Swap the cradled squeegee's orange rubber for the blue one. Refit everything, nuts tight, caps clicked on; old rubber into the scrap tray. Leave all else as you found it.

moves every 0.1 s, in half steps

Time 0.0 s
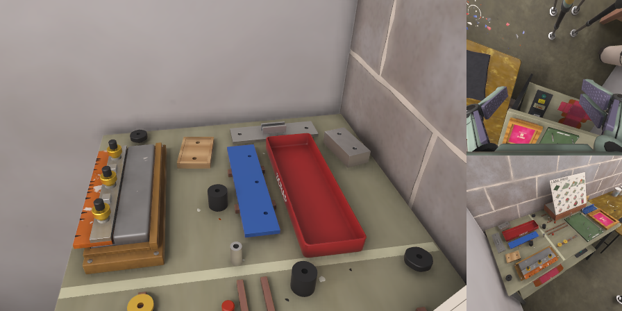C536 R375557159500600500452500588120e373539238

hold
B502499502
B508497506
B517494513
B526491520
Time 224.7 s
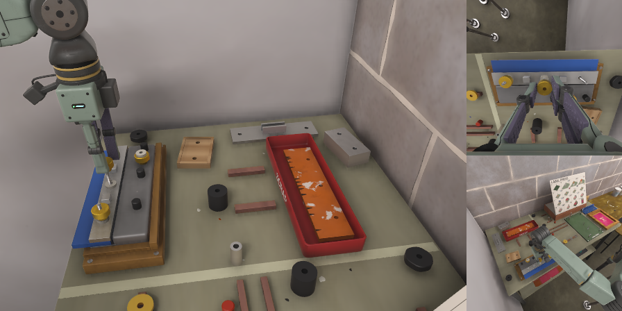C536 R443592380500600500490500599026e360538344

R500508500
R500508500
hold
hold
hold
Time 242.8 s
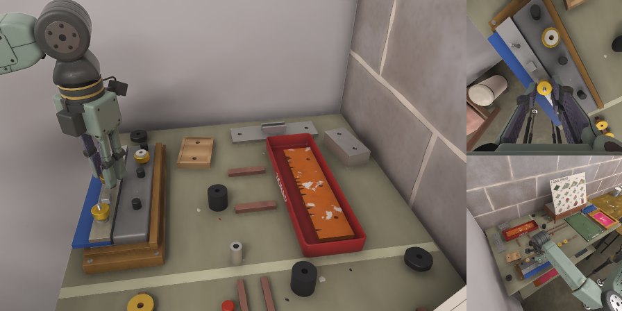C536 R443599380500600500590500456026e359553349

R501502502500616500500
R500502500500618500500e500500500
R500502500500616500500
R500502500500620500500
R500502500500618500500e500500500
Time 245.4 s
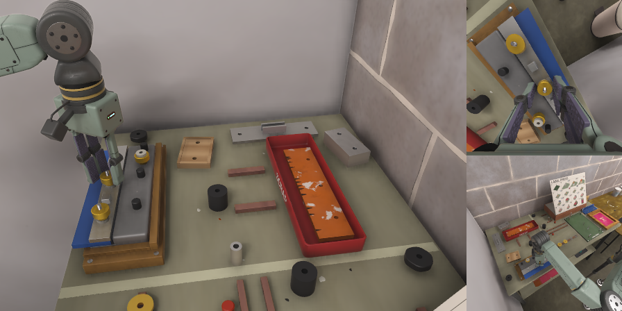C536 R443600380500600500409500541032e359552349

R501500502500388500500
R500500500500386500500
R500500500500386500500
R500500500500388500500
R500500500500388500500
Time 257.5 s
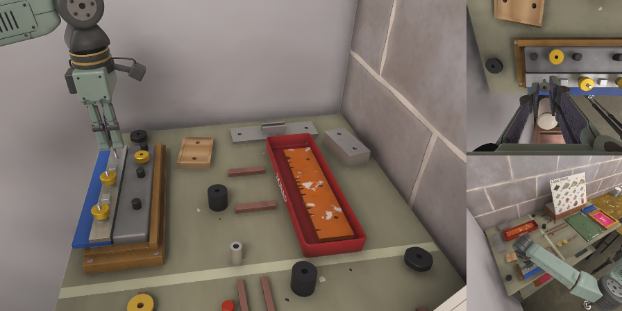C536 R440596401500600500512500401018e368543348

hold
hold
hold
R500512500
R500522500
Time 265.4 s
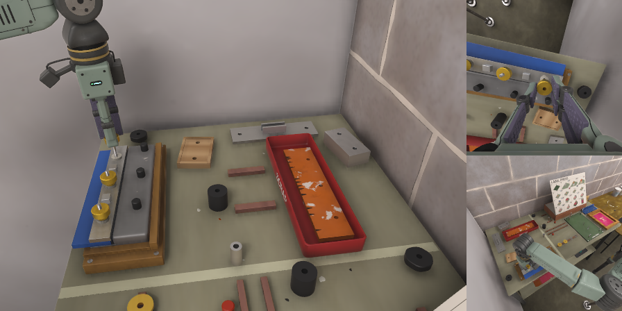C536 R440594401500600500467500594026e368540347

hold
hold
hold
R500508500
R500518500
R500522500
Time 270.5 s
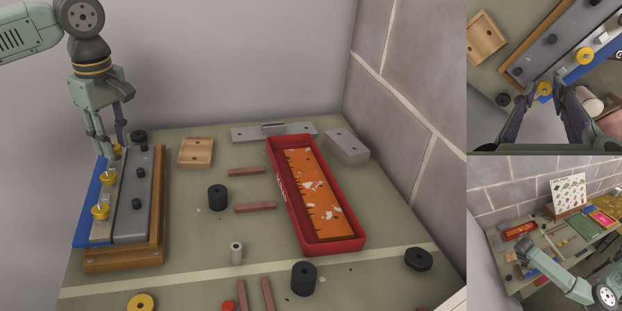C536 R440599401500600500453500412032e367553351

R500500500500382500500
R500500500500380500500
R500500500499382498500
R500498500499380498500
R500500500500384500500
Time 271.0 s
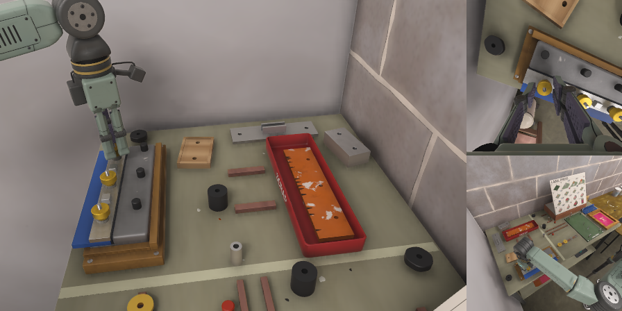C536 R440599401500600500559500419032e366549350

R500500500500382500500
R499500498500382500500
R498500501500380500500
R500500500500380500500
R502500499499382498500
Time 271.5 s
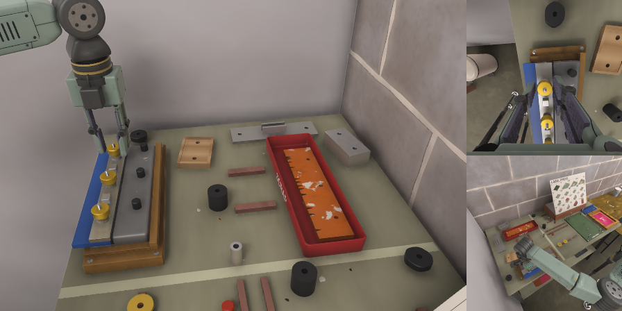C536 R440599401500600500600500506032e367544348

R501498497499380498500e500496500
R500500500500380500500e499510504
R500502500498380501500
R500500500498398501486
R500498500500482500500
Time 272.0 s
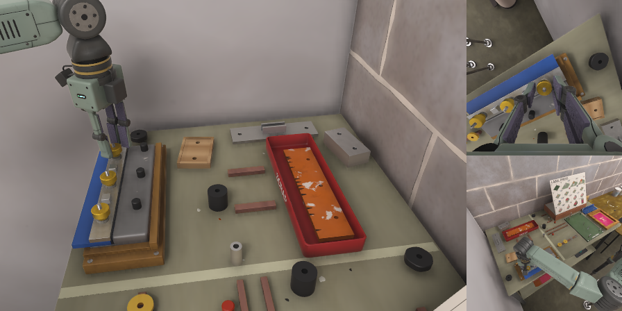C536 R440599401500600500531500595032e368542347

R500500500500570500500
R498500501500610500500
R498500501500618500500
R498500501500620500500
R501500502500618500500
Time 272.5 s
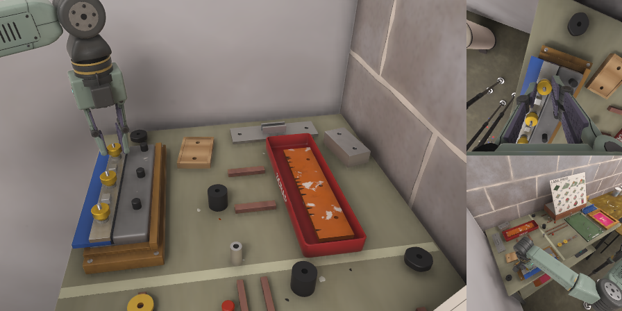C536 R440599401500600500594500534026e367546349

R501500502500618500500
R501500502500618500500
R500500500500620500500
R500500500500618500500
R500500500500616500500
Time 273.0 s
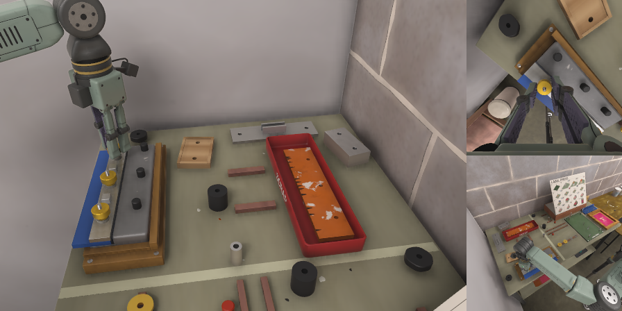C536 R440599401500600500572500431026e367551350

R501500502500620500500
R500500500500620500500
R500500500500618500500
R500500500500618500500
R502500499500620500500
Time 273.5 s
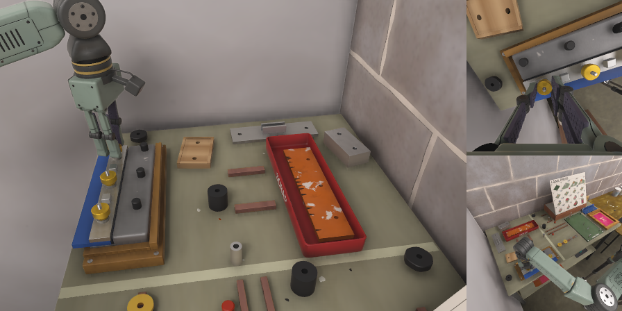C536 R440599401500600500467500405026e367555351

R502500499500616500500
R502500499500620500500
R502500499500618500500
R501500497500618500500e500498500
R499500498500620500500e497490497
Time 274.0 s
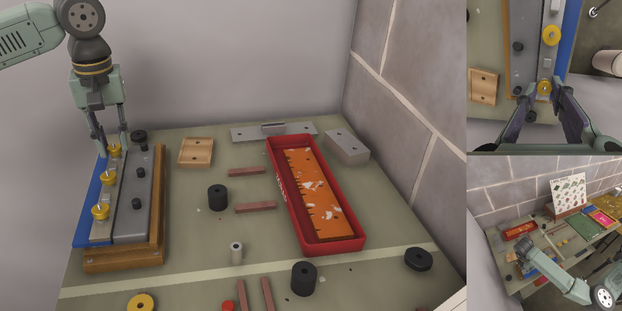C536 R440599401500600500401500487026e367556352

R499500498500620500500
R499500498500620500500
R499500498500608500500
R499500498500568500500
hold
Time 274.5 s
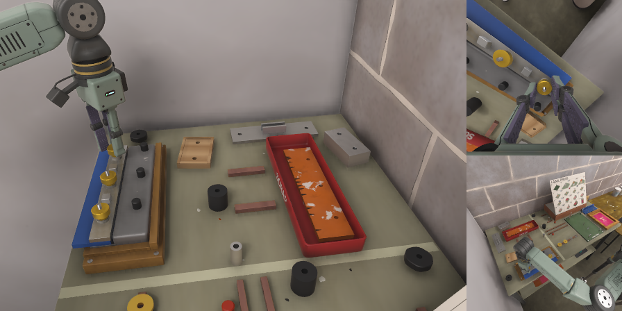C536 R440599401500600500433500574026e367557352

hold
hold
R499500498500450500510
R500500500500400500506
R500500500498384501500
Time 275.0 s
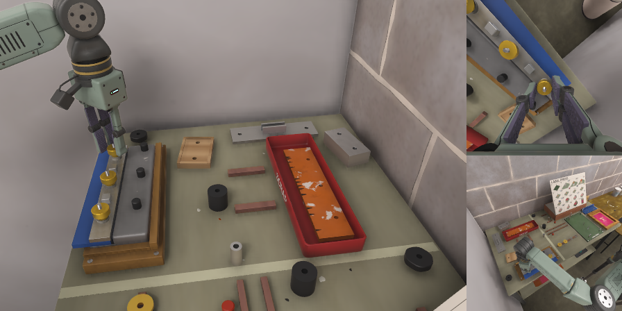C536 R440599401500600500412500547030e367556352

R500500500500382500500
R500500500500380500500
R498500501500382500500
R500500500500382500500
R500500500499380498500
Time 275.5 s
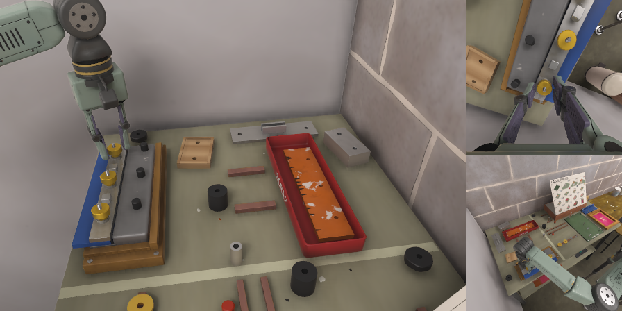C536 R440599401500600500413500450032e367553351

R500500500499382498500
R498500501500384500500
R500500500500384500500
R500500500500382500500
R500500500500382500500
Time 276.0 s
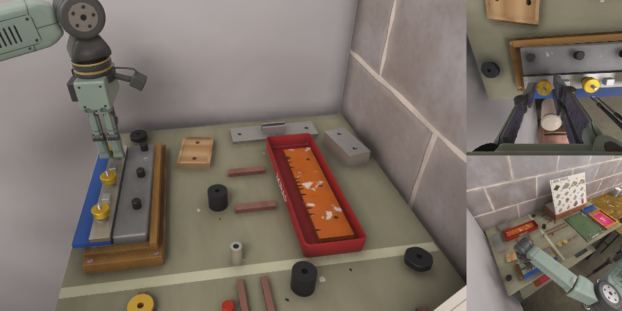C536 R440599401500600500507500400032e367549350

R500500500500382500500
R500500500499380498500
R500500500499380498500
R497500499500384500500
R500500500500384500500
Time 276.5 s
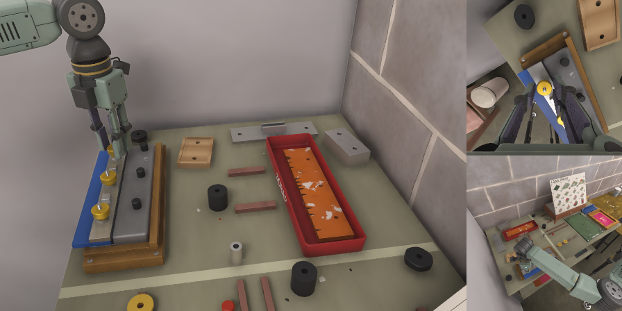C536 R440599401500600500596500473032e367544348

R500498500498380501500e499500498
R500498500500384500500
R500502500500382500500e500500500
R501500497500382500500e499506503
R502500499500382500500
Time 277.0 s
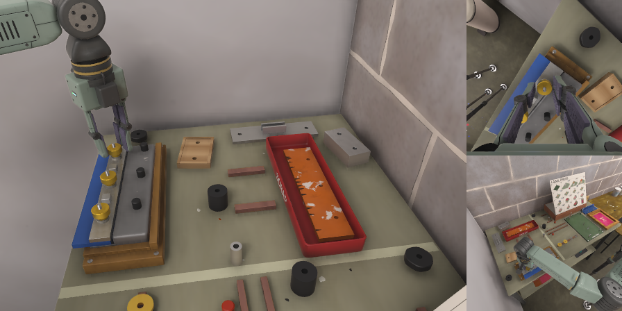C536 R440599401500600500566500575032e367544348

R500500500500396500486
R500500500500478500500
R500500500500570500500
R500500500500612500500
R500500500500618500500
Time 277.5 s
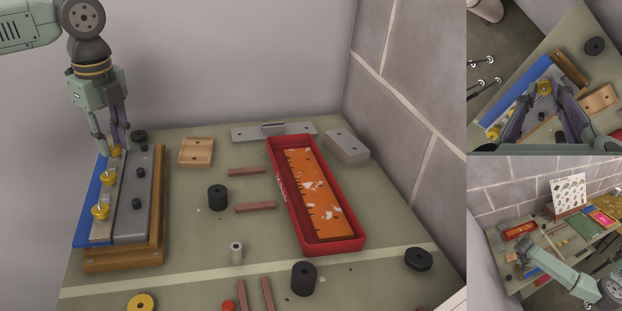C536 R440599401500600500570500571026e367544348

R500500500500618500500
R500500500500620500500
R500500500500618500500
R500500500500620500500
R500500500500620500500
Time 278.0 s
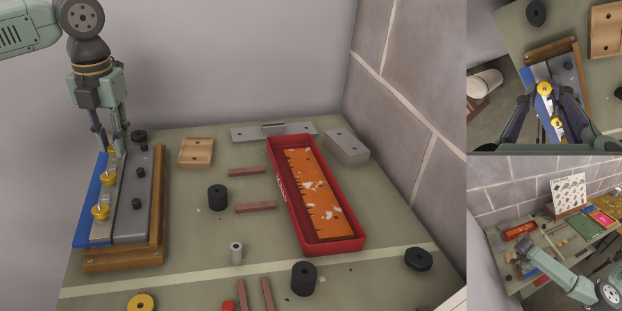C536 R440599401500600500595500469026e366549350

R501500502500620500500
R501500502500616500500
R501500502500620500500
R500500500500618500500
R500500500500620500500
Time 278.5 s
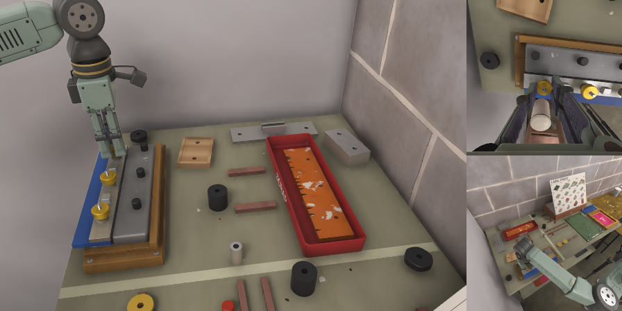C536 R440599401500600500523500403026e366553351

R500500500500618500500
R502500499502616499500
R502500499502616499500
R502500499500618500500
R500500500500618500500
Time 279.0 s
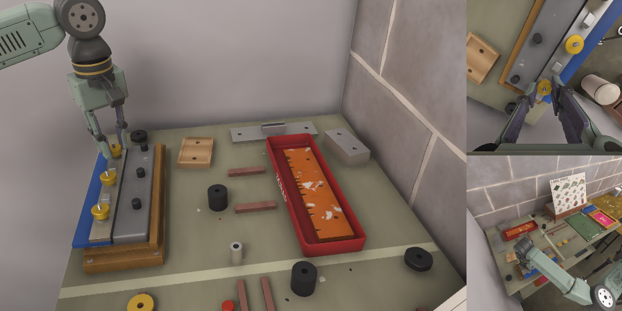C536 R440599401500600500416500446026e367556352

R500500500500618500500e497500499
R500500500500618500500e496488495
R500500500500616500500
R500500500500618500500
R499500498500608500500
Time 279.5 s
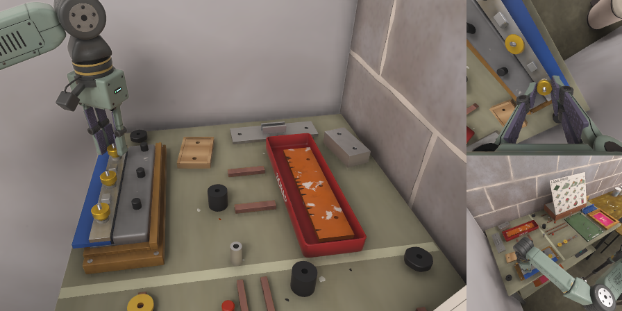C536 R440599401500600500415500552026e367556352

R500500500500568500500
R500500500500526500500
hold
hold
R500500500500450500510
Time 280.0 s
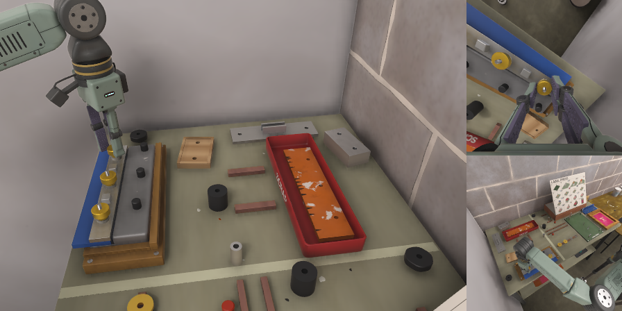C536 R440599401500600500434500575026e367557352

R500500500500400500506
R500500500500382500500
R500500500500384500500
R500500500500382500500
R500500500500382500500
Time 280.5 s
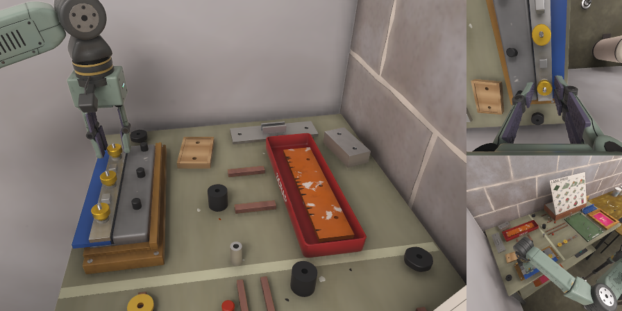C536 R440599401500600500402500482036e367554351

R500500500500380500500
R498500501500380500500
R498500501500380500500
R500500500500382500500
R500498500500384500500
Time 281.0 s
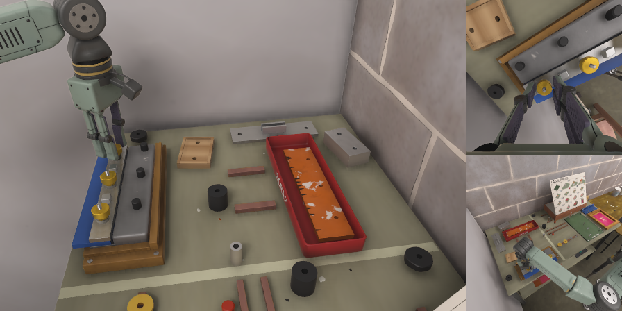C536 R440600401500600500473500404032e367550350

R500500500500380500500
R500500500502384499500
R500500500500384500500
R500500500499382498500
R500500500500380500500
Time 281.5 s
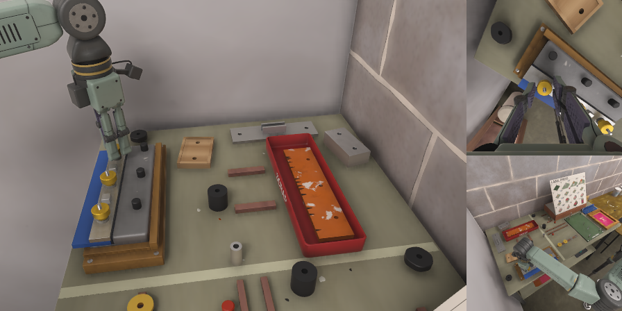C536 R440600401500600500576500435032e367546349

R499498498500384500500
R502500499500380500500e501488496
R500500500500382500500e499506503
R500502500500382500500
R500500500500382500500e500502500
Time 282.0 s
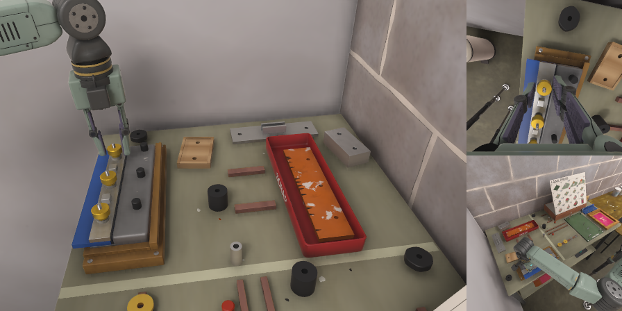C536 R440600401500600500592500539032e367543348

R499498498500382500500e498504501
R499500498499380498500
R500500500500396500486e501494497
R500500500500480500500
R502502499500570500500
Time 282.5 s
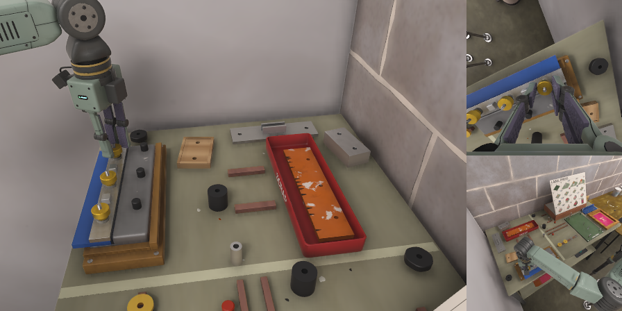C536 R440599401500600501536499593027e367544348

R500500500498610501500
R500500500500618500500
R500502500500618500500
R500502500500616500500
R500502500500620500500
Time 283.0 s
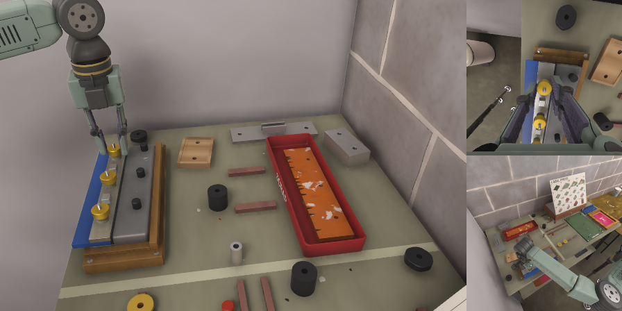C536 R440599401500600500597500524026e366549350

R500502500500620500500
R500500500500618500500
R500500500500620500500
R500500500500616500500
R500500500500616500500
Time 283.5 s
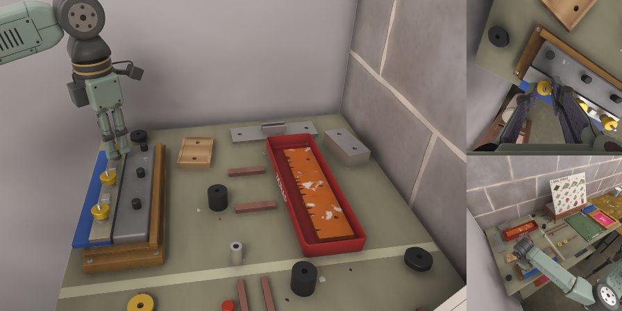C536 R440599401500600500563500422026e367553351

R500500500500618500500
R500500500502620499500
R500500500502616499500
R500500500500618500500
R500500500500616500500
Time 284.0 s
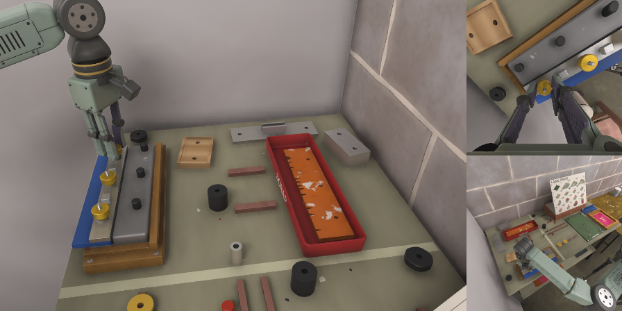C536 R440599401500600500458500409026e367556352

R500500500502620499500
R500500500502616499500e500494500
R500500500502618499500
R500502500502618499500
R500502500500618500500
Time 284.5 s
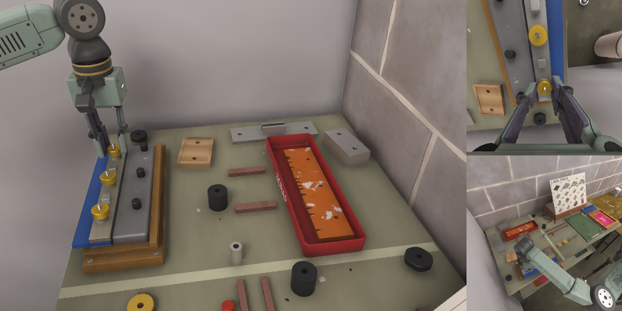C536 R440600401500600500400500510026e367557352

R500500500500618500500
R500500500500610500500
R500500500500570500500
R502500499500524500500
hold
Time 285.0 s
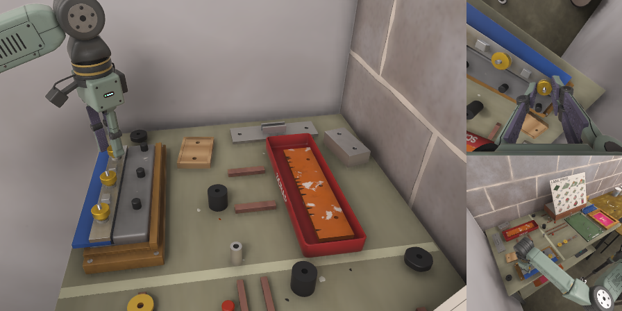C536 R440600401500600500434500575026e367558352

hold
R500500500500452500510
R500500500500404500506
R501500502500388500500
R501500502500388500500
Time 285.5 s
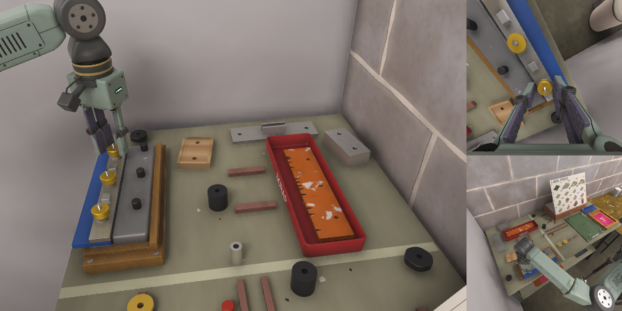C536 R440600401500600500404500528032e367557352

R500500500500388500500
R500500500500388500500
R500500500500388500500
R500500500499388498500
R498500501499386498500
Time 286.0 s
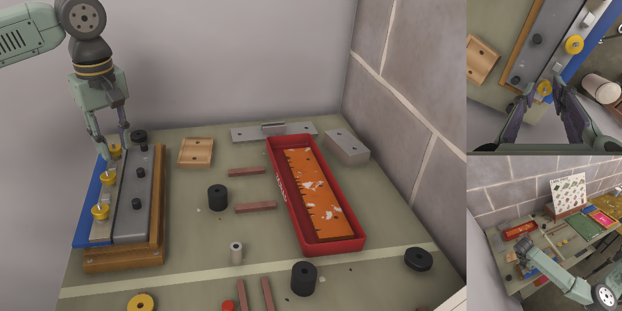C536 R440600401500600500421500438032e367554351

R498500501500388500500
R500500500500388500500
R500500500500388500500
R500500500500388500500
R500500500500388500500
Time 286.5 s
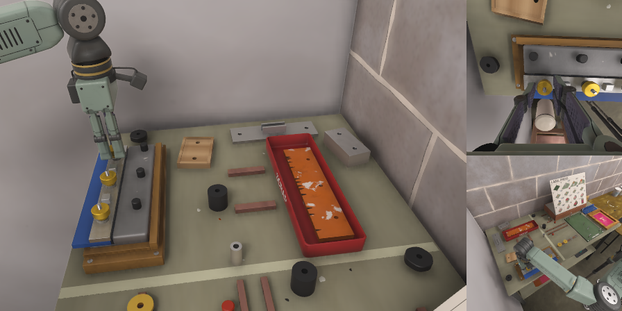C536 R440600401500600500526500404032e366550350

R500500500500388500500
R500500500500386500500
R500500500500388500500
R499500498499388498500
R500500500499388498500e501474491
